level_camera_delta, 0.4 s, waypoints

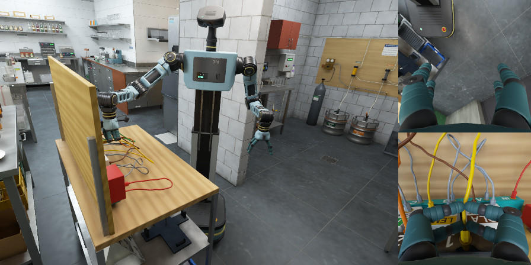R -404 486 963, -1 100 0, 58 0 -81, 0, tips 19 -7 108, 19 7 109, -19 9 109, -19 -8 108. L 397 587 1156, 0 100 0, 100 0 -7, 112, tips 19 66 131, 19 -66 131, -19 -66 131, -19 66 131. Base. Camera 1540, 2 39 92, 100 -5 0

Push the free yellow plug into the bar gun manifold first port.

R500501500501499499540t500478504i500522503m500520504r500477505 L500500500499501500500t500500500r500500500 B500500500
